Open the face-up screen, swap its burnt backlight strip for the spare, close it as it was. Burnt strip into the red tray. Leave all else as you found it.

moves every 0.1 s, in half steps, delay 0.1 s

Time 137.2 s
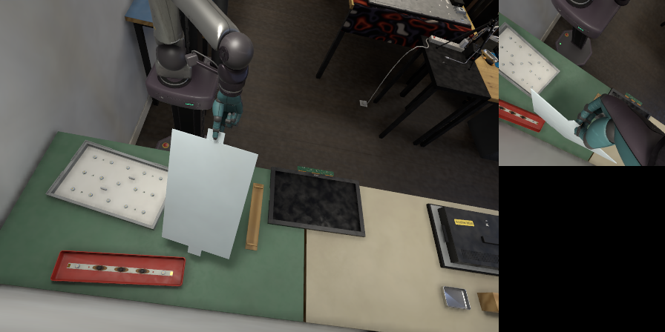C561 R501649350484565426516576563000t516541623i522553623m506552623r490543556l478542551e455590440

R405488505502552493500t506547464i497483491m498479487
R402488504502554495500
R402488504502554495500
R401488502502554495500
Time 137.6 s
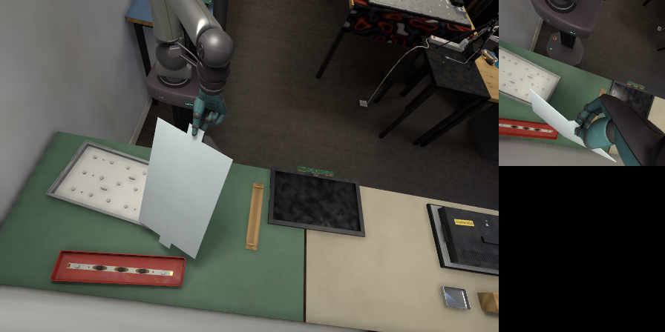C561 R486648351467568434535574558000t515541623i523552623m506552623r490543556l478542551e454589444

R401486502502554495500
R401486502502554495500
R401486502502554495500i496484492
R401486502502554495500
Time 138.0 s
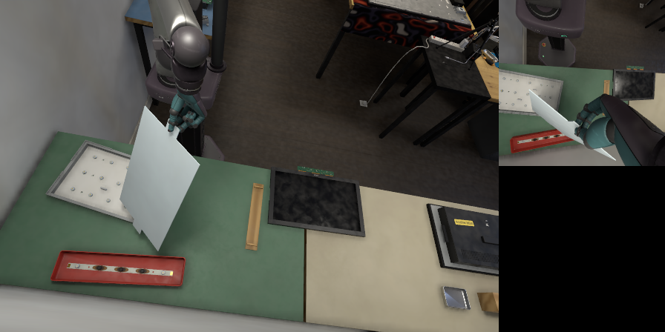C561 R471647351452570447552571547000t515541623i523552623m506552623r490543556l478542551e453589445

R401488502502552495500
R399488501502552495500t506548464i494488494
R401488500502552495500
R401486500504554494500
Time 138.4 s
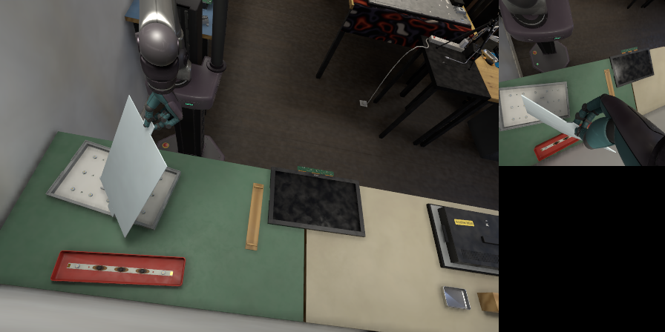C561 R456645351442573464566568532000t515541623i525551623m506553624r490543556l478542551e452589444

R399488501504554494500i498482491
R399488501504554494500i499480490
R399488501502554495500
R399488501503554497500
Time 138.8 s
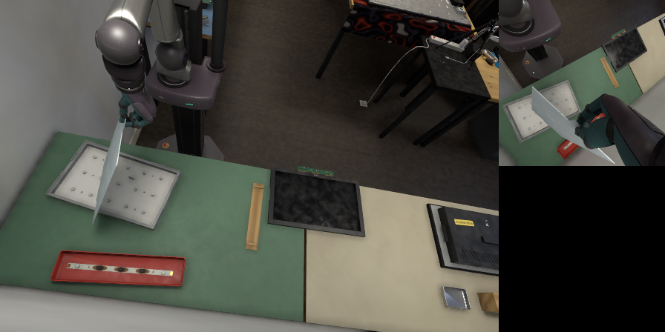C561 R441644352438576483575564514000t515542623i521553623m506553624r490543556l478542551e451590441

R397486501503554497500i497483491
R395488502505552496500
R388490506503548497500
R384494512503540497500
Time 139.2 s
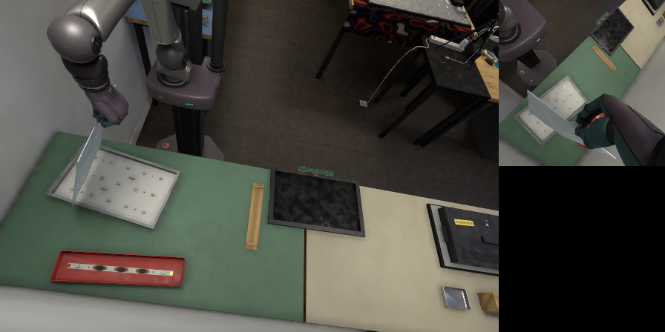C561 R425642352438579502578562493000t515542623i523553623m506553624r490543556l478542551e447591436

R386498518501530497500
R393500522502520499500
R412502521
R432504519
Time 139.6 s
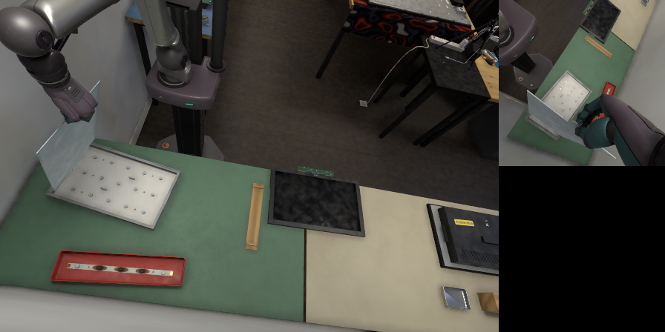C561 R408642354442580514577560479000t515542623i523553623m506553624r490543556l478542551e443592432

R458502514
R478500510
hold
hold
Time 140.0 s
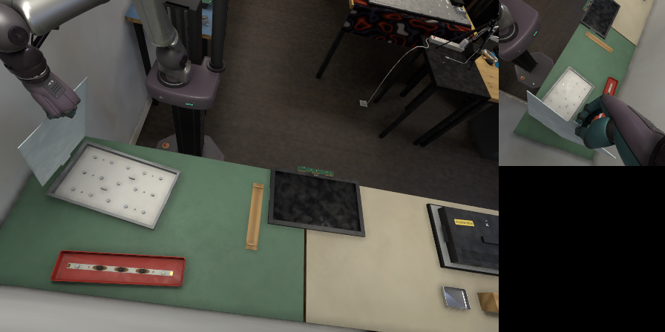C561 R400643356442580516577560478000t515542623i523553623m506553624r490543556l478542551e441593431

Ri497484492
hold
hold
Rt506547464i498482491
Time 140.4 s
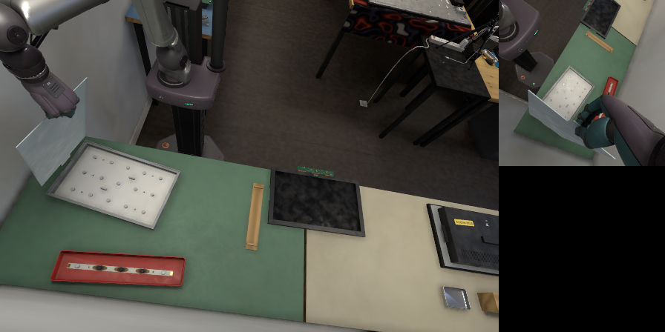C561 R399643356442580516577560478000t515542623i521553623m506553624r490543556l478542551e441593431

hold
R501498504
hold
hold
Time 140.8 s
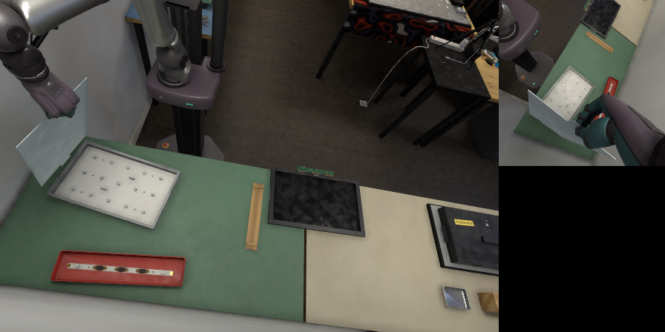C561 R399643356442580516577560478000t515542623i522553623m506553624r490543556l478542551e441593431

R489514504
R478532503
R476552504
R484560503i498483492
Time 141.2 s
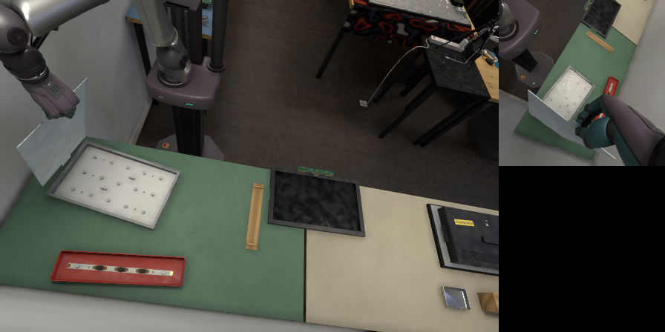C561 R398644357442580516577560478000t515542623i522553623m506553624r490543556l478542551e441593431

R504560501501500504500
R528558495502500506500
R561558486504500511500i499480489m499479487
R592564477506500519500
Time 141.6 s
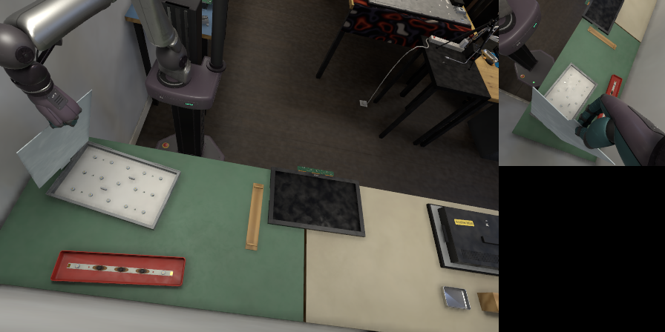C561 R397654356441579516576561478000t515542623i519554623m506553624r490543556l478542551e440593431

R615572471506498525500
R626582468508498529500t505547464i497485492
R629590469508498531500i497486493
R627598469509498533500
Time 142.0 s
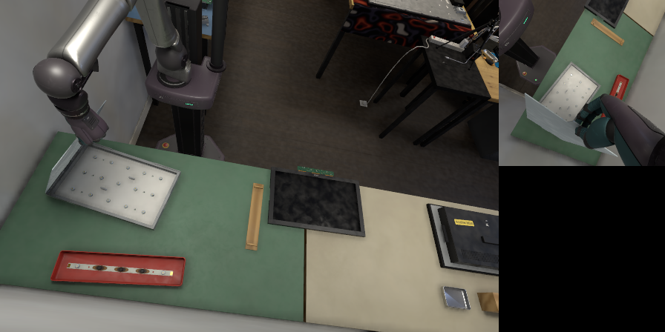C561 R412664352433572519569569481000t515542623i524552623m505553624r490543556l478542551e445593429

R621604471508498535500t506547464i495489495
R616612473508498535500i494491496
R609618473508498535500i494489495
R602624476508498535500i496484492
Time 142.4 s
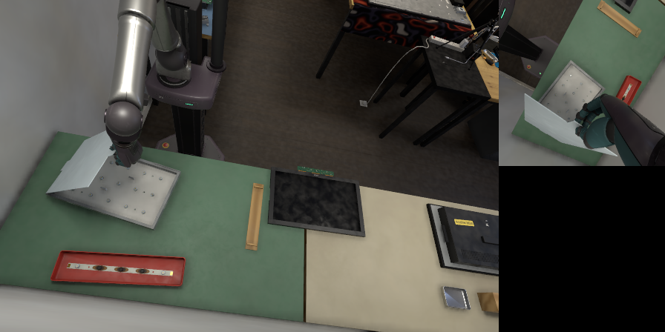C561 R430679347422558522556581485000t514543623i524554624m505553624r490543556l478542551e450596419

R596630478508498535500i496481491
R588634480508498535500i495483492
R583638482507498533500i493490495
R575644485509498533500i495485493
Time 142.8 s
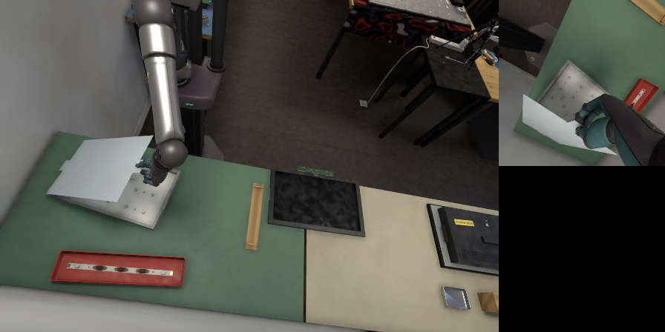C561 R445698343412542524540591489000t514543623i525554624m505554624r490543556l478542551e459605404

R568648488509496533500i496483491
R557650489510496535500
R548642492507496533500t507545465i496481491
R539630495506498530500i499478489
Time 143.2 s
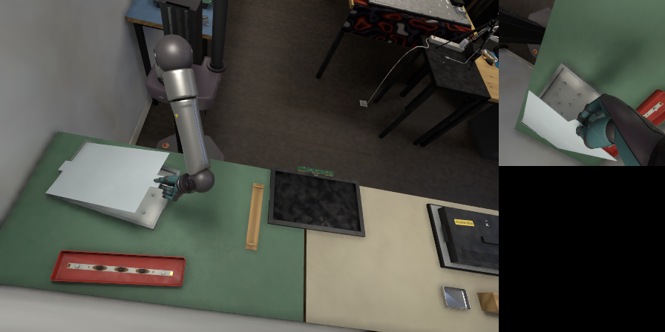C561 R456720340406525524524597494000t513544622i520555624m505554624r490543556l478542551e472622389

R528606497504498524500
R519580500504498518500i498480489
R509548501
Ri497481490
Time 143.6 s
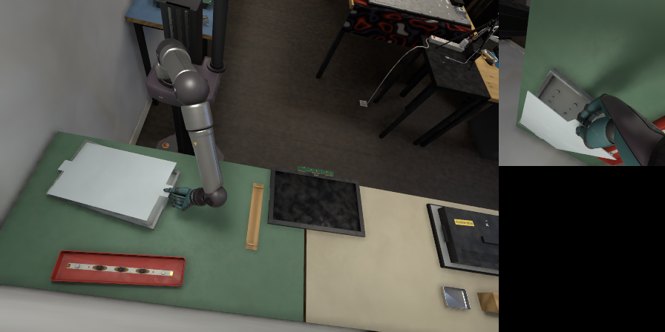C561 R461737339404510524510599498000t514543622i522554624m505553624r490543556l478542551e482640381

R501508502
hold
hold
hold
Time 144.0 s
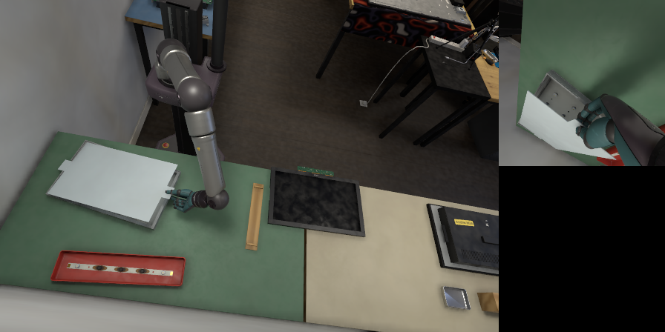C561 R461740339403508524508600498000t514544622i523554624m505553624r490543556l478542551e484644380

R499498503
hold
R496498501
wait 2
R497512503496502493500
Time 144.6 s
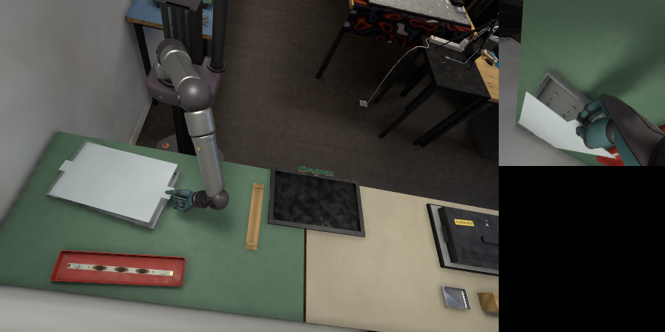C561 R461740339403508524508600499000t514544622i523554624m505554624r490543556l478542551e484644380

R495526504495504487500
R495540504492504477500
R492546503493504473500
R494542502491504467500
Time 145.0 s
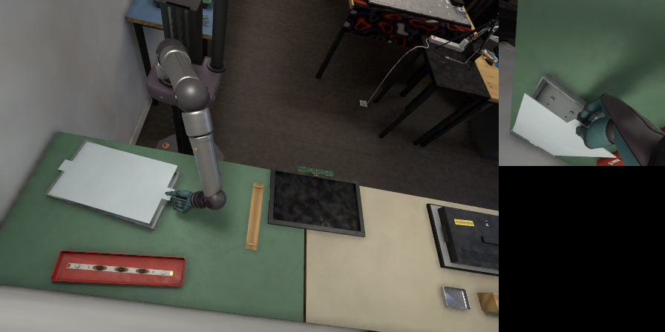C561 R461745339404516525515599496000t514544622i523554624m505554624r490543556l478542551e482644379

R494536502490504463500
R494530502489504461500
R493526504488502460500t506544467
R491522505488502460500
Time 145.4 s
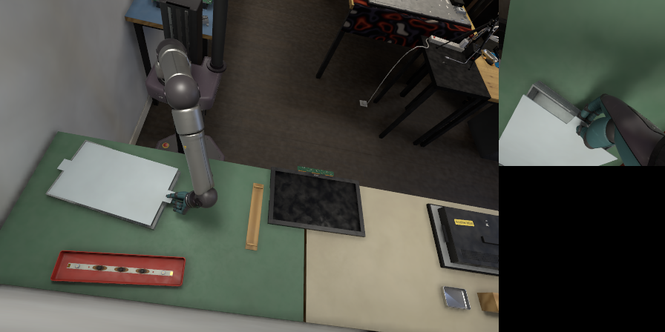C561 R461751339409534525533594491000t514545622i523555624m505555625r490543556l478542551e476641378

R491520505488502460500t506542468m499476485
R491516503488502460500
R491516503489500461500t506541469i496478489m499475484
R491512503488500466500
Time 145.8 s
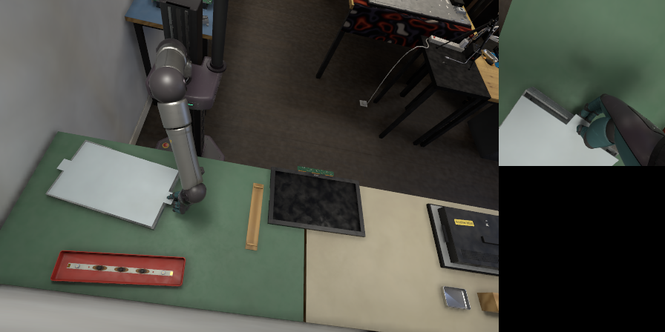C561 R461755339419554523552584486000t514546621i523556624m506556625r490543556l478542551e466636379

R491512503489500468500
R491510503491500473500i495477488m498474483
R491508503494500477500
Rt505540471m498473482
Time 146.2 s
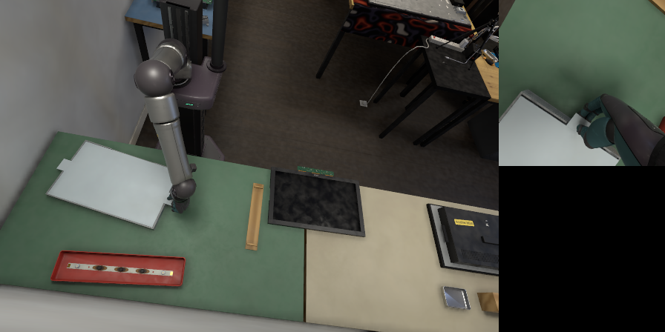C561 R460758339428566520564575481000t514547621i525558625m506556626r490543556l478542551e458632380

R493502504499500490500
hold
hold
hold
R499498503500500500500
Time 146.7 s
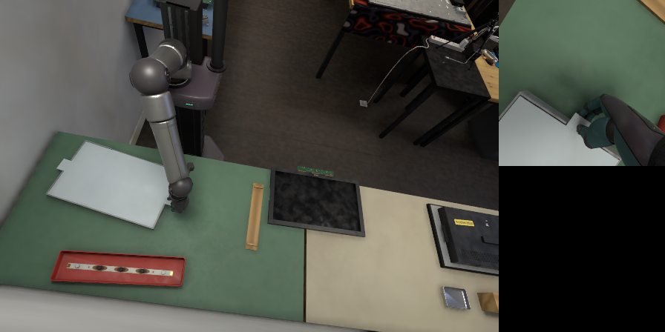C561 R460758339430569519566572480000t514547621i525559625m506556626r490543556l478542551e455632380

Rt505539472i493474488m498472481
hold
hold
R499498503500500500500
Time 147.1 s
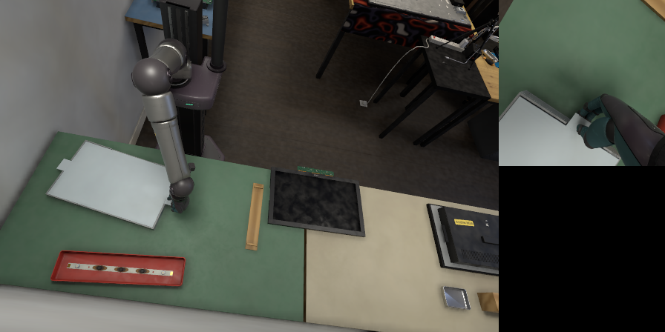C561 R460758339429568519565573480000t514547621i525558625m506556626r490543556l478542551e456632380

hold
hold
hold
Rt505537474i494476488m498473481
